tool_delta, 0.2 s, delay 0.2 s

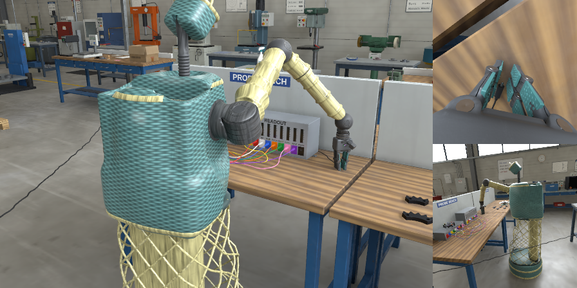R 611 755 1866, 0 100 -1, -99 0 -16, 20. Base. Camera 774, -1 32 95, 100 2 0

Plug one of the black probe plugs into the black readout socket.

R485499473499502500510 B500500500
